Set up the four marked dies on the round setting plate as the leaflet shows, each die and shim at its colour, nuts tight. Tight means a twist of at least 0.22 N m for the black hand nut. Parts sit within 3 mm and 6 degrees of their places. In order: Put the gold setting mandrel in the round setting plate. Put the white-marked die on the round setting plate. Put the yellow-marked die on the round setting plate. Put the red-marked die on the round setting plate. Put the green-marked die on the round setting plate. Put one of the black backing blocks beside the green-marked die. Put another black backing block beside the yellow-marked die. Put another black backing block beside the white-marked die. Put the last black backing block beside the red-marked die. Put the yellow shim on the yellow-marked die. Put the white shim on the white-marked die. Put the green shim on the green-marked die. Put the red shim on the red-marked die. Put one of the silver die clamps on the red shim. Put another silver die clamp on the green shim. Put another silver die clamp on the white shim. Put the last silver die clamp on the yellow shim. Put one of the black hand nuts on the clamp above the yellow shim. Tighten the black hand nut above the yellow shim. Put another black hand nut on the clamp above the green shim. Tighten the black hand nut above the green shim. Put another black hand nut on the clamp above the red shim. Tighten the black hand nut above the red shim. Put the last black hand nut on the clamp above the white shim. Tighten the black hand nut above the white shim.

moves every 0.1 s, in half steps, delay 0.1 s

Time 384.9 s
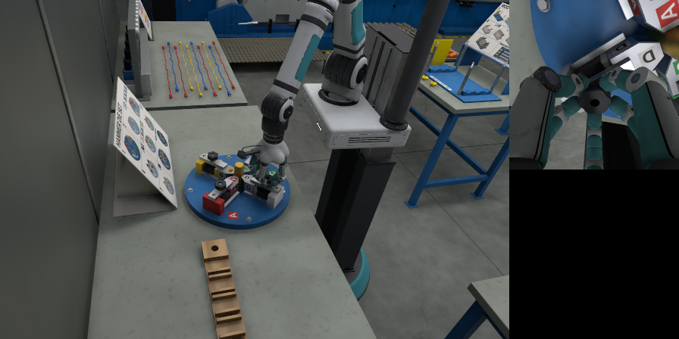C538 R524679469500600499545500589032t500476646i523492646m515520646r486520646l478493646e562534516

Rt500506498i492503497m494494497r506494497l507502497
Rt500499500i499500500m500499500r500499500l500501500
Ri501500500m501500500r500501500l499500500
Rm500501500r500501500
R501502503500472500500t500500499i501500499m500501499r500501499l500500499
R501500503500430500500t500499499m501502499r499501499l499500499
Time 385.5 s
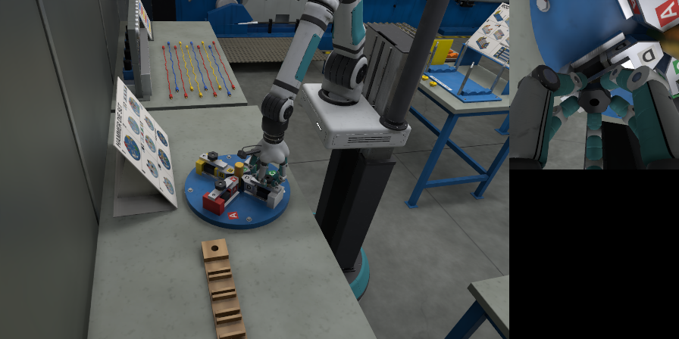C538 R524680469500600500538500592036t500474647i525492646m516521646r485521647l476492646e562535516

R501498503500404500500t500497500i503499500m502503500r498503500l497499500
R501498503499398502500m501502500
R501498503499396502500i501499500m500500501
R501498503500396500500m500500501l498500500
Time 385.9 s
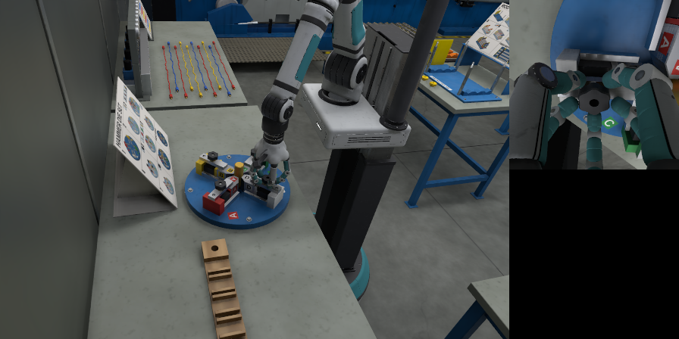C538 R524680469499600500465500594041t500471647i527491646m517523646r483523647l474491646e562534516

R502498501500398500500
R502498501500398500500i501500501m500501500l499500500
R501498503500396500500t500499500
R501498503500396500500
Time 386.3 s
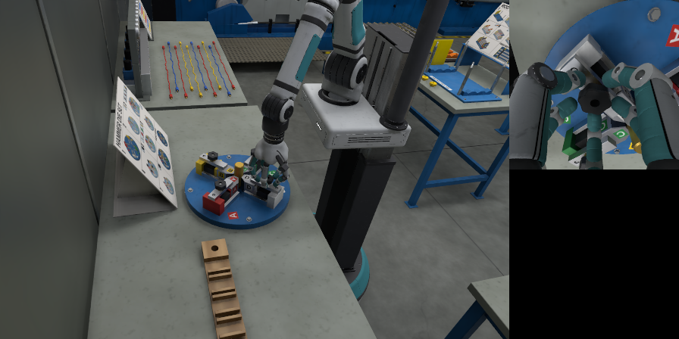C538 R524680469500600500409500542042t500471647i528491646m517523647r483524647l472492646e562534516

R501498503500396500500
R501498503500396500500
R501498503500398500500
R502498501500398500500
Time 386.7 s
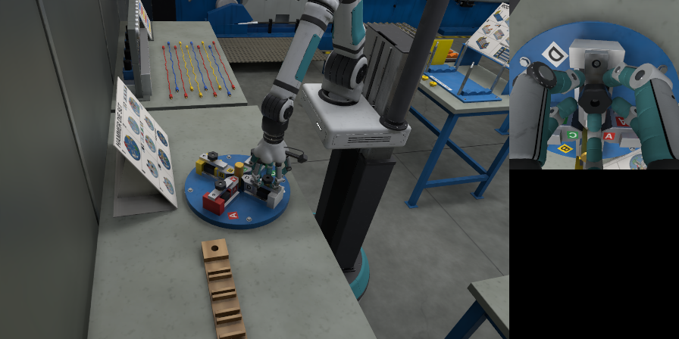C538 R524679469500600500406500466043t500470647i528491647m517524647r483524647l472492646e562534516

R502498501500396500500
R501500503500396500500
R501500503500398500500
R501498503499398502500
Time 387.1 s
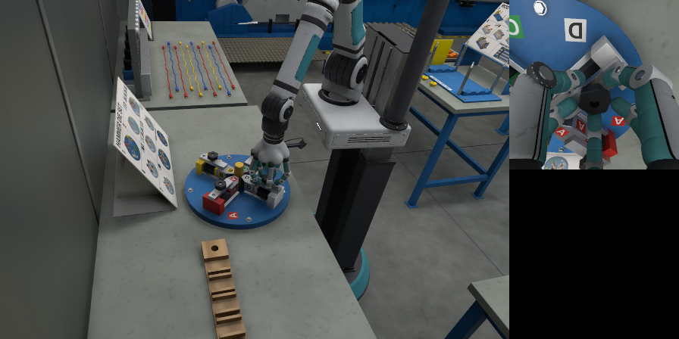C538 R524680469500600500456500410043t500470647i528491647m517524647r483524647l472492646e562535516

R502498501499396502500
R502498501500396500500
R501498503500396500500
R501498503500396500500
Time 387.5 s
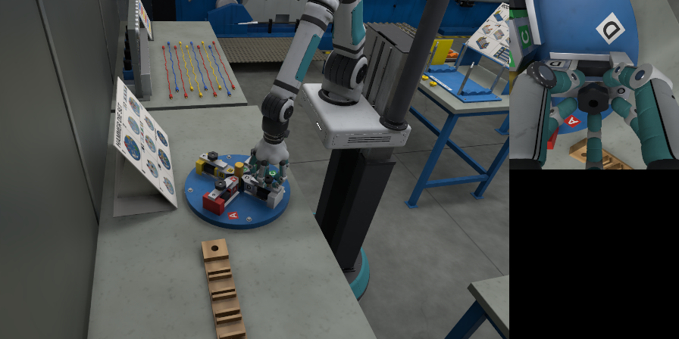C538 R524680469500600499533500406043t500470647i528491647m517524647r483524647l472492646e562534516

R501498503500398500500
R501498503500398500500
R501498503499396502500
R502498501499396502500
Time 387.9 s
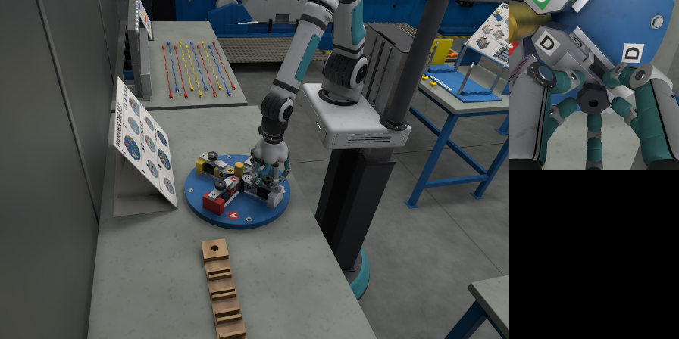C538 R524679469500600499590500456043t500470647i528491647m517524647r483524647l472492646e562534516

R502498501500396500500
R501498503500398500500
R501498503499398502500
R501498503499396502500
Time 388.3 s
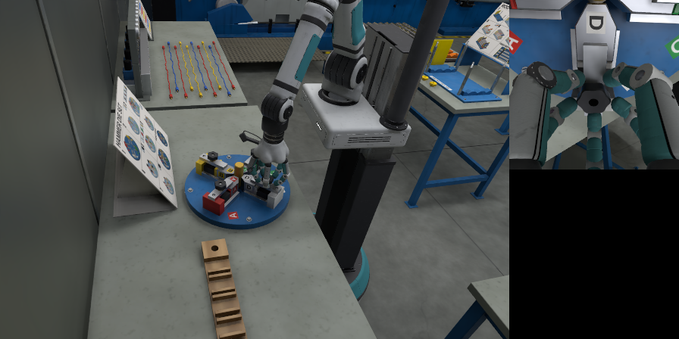C538 R524679469500600499595500531043t500470647i528491647m517524647r483524647l472492646e563534516

R501498503500424500500
R501500503500466500500
hold
hold
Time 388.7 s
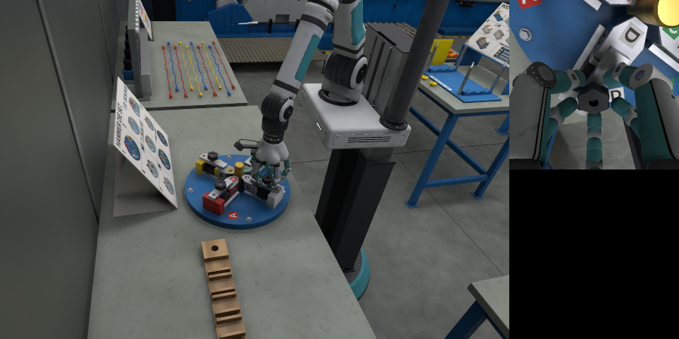C538 R524680469500600500579500562043t500470647i528491647m517524647r483524647l472492646e562534516

Rr500499500
Rt500504500i496501500m498497500r502497500l503500500
Rt500505500i495502500m497496500r503496500l504501500
Rt500505500i495502500m497496500r503496500
Rt500501500i495502500m497496500r503496500l504501500
Ri499500500m497496500r500499500l504501500
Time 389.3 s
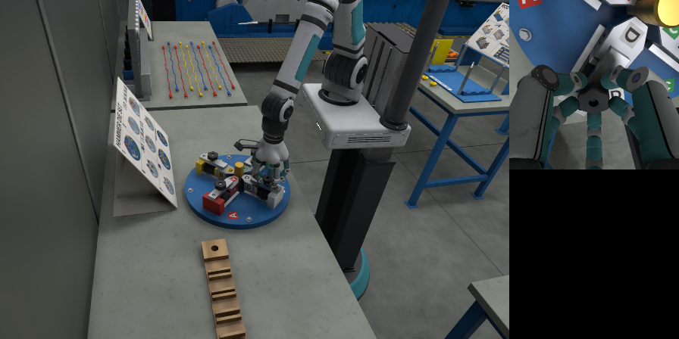C538 R524680469500600500579500562035t500474647i524492647m515520647r485521647l475492647e562534516

Rt500505498i494502497m497496497r503495497l504501498
Rt500510496i488504494m493491494r508489494l511504495
Rt500515493i482506490m490486490r511484490l517506490
R502498501500526500500i482506490m490485491r511484490
R501496503500568500500
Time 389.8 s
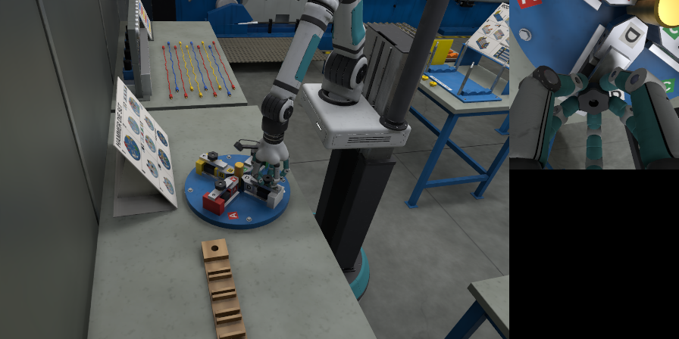C538 R524680469500600500583500556032t500475646i523493646m514519646r486519646l477493646e562535516

R501496503500596500500l516505492
R501496503500604500500m489486491
R501496503500604500500
R501496503500604500500
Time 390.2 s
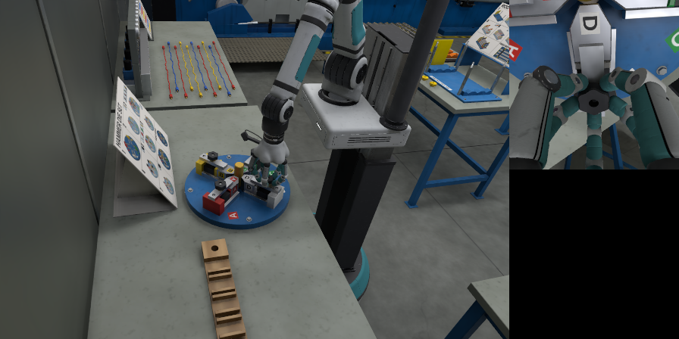C538 R524680469500600500599500484032t500476646i523493646m514519646r486519646l477493646e562535516

R501496503500604500500
R501496503500604500500
R501496503500604500500
R501496503500604500500
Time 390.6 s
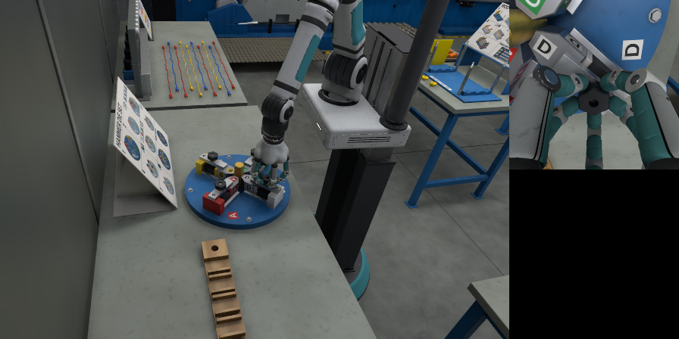C538 R524680469500600500559500419032t500476646i523493646m514519646r486519646l477493646e562535516

R501496503498604499500
R501496503498604499500
R501496503500604500500
R503496504500604500500
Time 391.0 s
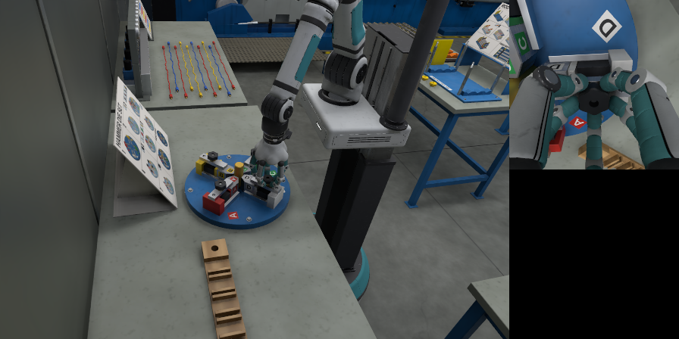C538 R524680469500600500485500401032t500476646i523493646m514519646r486519646l477493646e562535516

R503496504500604500500
R503496504500604500500i482504491
R503496504500604500500
R503496504498604499500
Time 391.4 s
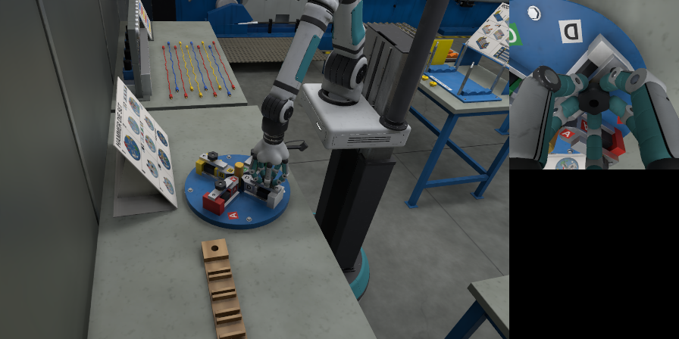C538 R524680469499600500420500441032t500476646i523493646m514519646r486520646l477493646e562535516

R503496504498602499500
R503496504500604500500
R503496504500604500500
R503496504500604500500
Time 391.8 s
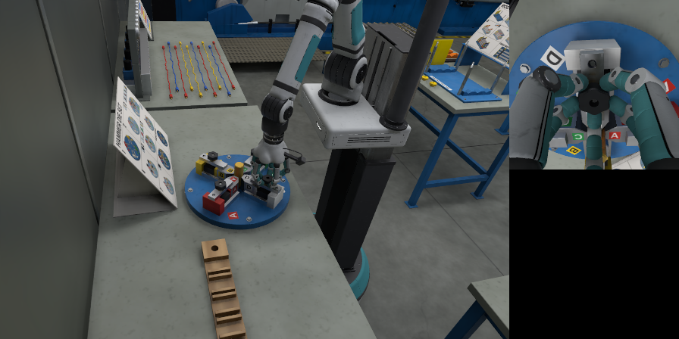C538 R524680469500600500401500514032t500476646i523493646m514519646r486519646l477493646e562535516

R503496504500604500500
R504496502500604500500
R504496502500604500500
R502496501500604500500
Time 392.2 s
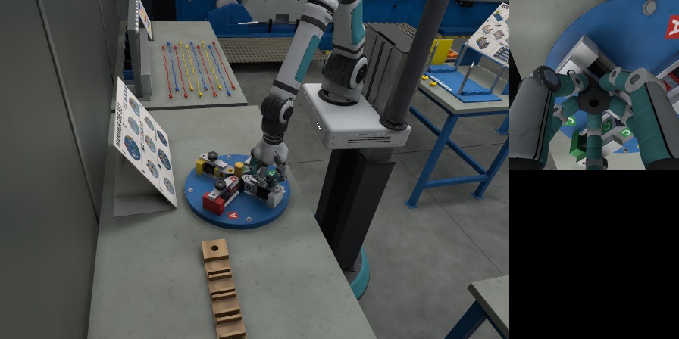C538 R524680469500600500440500580032t500476646i523493646m514519646r486519646l477493646e562535516

R502496501500604500500
R502496501499604502500
R501496503499604502500
R501496503500602500500
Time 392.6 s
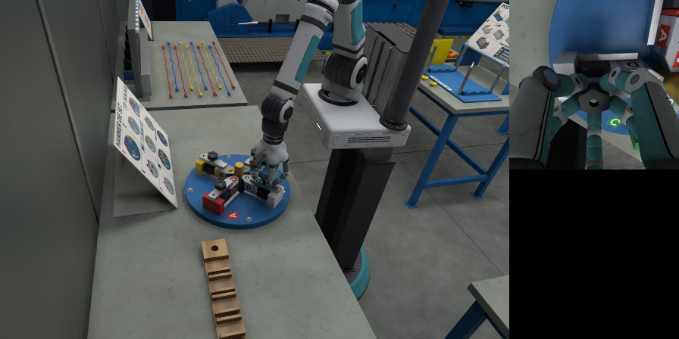C538 R524680469500600500514500599032t500476646i523493646m514519646r486519646l477493646e562535516

R502496501500576500500
R502496501500536500500
hold
hold
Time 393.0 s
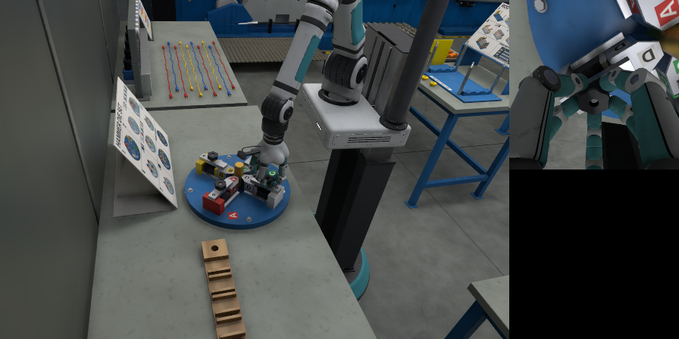C538 R524680469500600500547500588032t500476646i523493646m514519646r486519646l477493646e562535516

hold
Rt500512494i483504491m489487492r511486491l516504492
Rt500506497i491502496m495494496r505493496l508502496
R501494503t500499500i499500500m500499500r500499500l500501500
R501496503i501500500m501500500r499500500l499500500
R501498503500492500500m500501500
R501498503500456500500t500500499i501500499m500501499r500500499l500500499
R501498503500418500500t500499499i501499499m501501499r500501499l499500499
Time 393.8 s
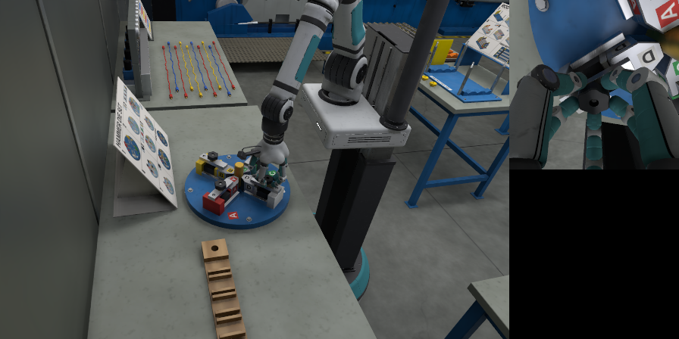C538 R524680469500600500534500594036t500474646i525493647m515521647r485521647l475492646e562535516

R501498503500400500500t500497500i503498500m502502500r499503500l497499500
R502498501498396499500i502499500m502502500l497499500
R502498501498396499500l499500500
R501498503499396502500i501500500r499501500l499500500
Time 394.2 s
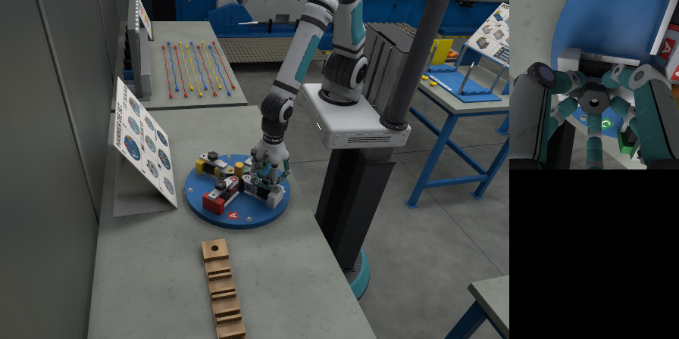C538 R524680469500600500459500591041t500471646i527491646m517523646r484523647l473491646e562535516

R503498504499396502500
R503498504500396500500
R501500503500396500500r499500500
R501500503500396500500
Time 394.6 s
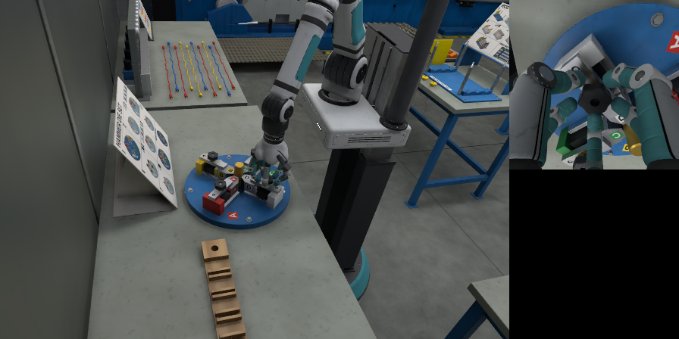C538 R524680469500600499407500536042t500471646i528491646m517523646r483524647l472491646e562535516

R501498503500396500500
R501498503500396500500
R502498501500396500500m500501500
R502498501500396500500
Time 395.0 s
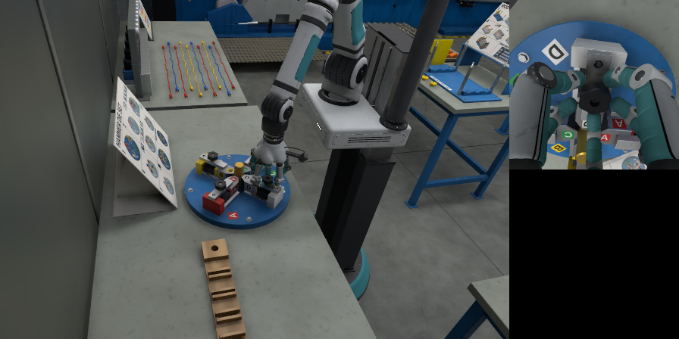C538 R524680469500600500409500459042t500471646i528491646m517523646r483524647l472491646e562535516

R501498503500396500500
R501498503499398502500
R501498503499398502500
R501498503502396501500
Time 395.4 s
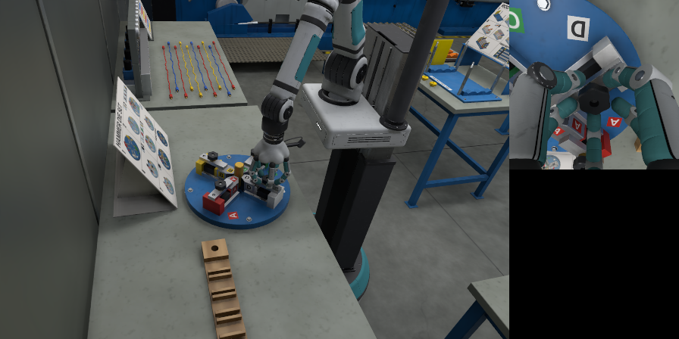C538 R524680469500600499463499407042t500471646i528491646m517524646r483524647l472491646e562535516

R501498503502396501500
R502498501500396500500
R502498501500396500500
R501498503500396500500
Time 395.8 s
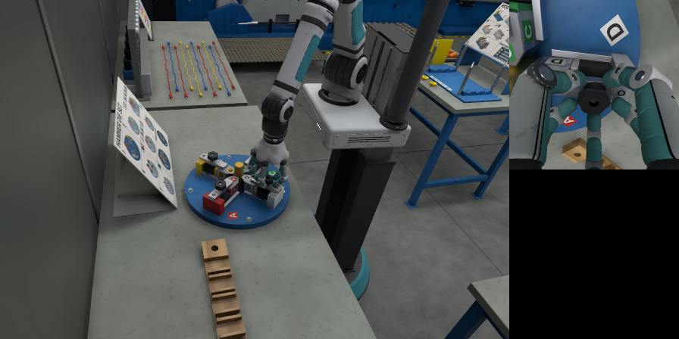C538 R524680469500600500540500408042t500471646i528491646m517524646r483524647l472491646e562535516

R501500503500396500500
R501500503500396500500
R502498501500396500500
R502498501500396500500
